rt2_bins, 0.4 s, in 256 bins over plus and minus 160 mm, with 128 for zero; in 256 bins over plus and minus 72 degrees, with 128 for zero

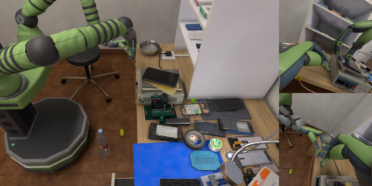R 692 18 923, 3 2 -100, 31 95 3, 13, tips 14 26 146, 23 53 144, 6 56 144. L 692 62 866, 51 -74 -44, -86 -42 -29, 0, tips 15 -34 146, 24 -45 144, 6 -45 144. Camera 709 -918 1560, 2 70 -72, 100 -3 1

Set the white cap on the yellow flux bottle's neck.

0 121 116 130 128 128 128 255 128 128 128 128 128 128 128 128 128 118 138 126 132 130 128 213 128 140 129 129 115 128 128 115 128
